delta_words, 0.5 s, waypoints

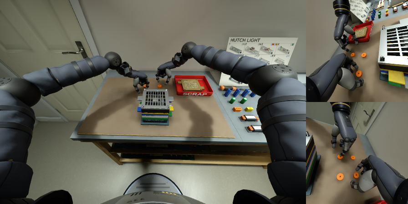R 57 385 518, -9 98 -15, -85 0 53, 21, tips 15 21 124, 15 72 125, 6 44 74, -10 40 67, -21 39 60. L -60 399 459, 11 99 -12, -81 2 -59, 22, tips 15 -21 124, 15 -73 126, 6 -43 74, -10 -40 66, -21 -39 60. Base. Head 0 48. Camera 466, 0 74 67, 100 0 0

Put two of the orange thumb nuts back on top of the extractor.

R left 11 down 32 away 25 tipaway 9 ccw 16 tipright 4 close 1t500500500i500499500m499500500r500500500l501500500 L right 8 down 19 away 17 tipaway 8 cw 13 tipleft 6 close 1t500500500i500501499m500500500r499500500l501500500 B500500500
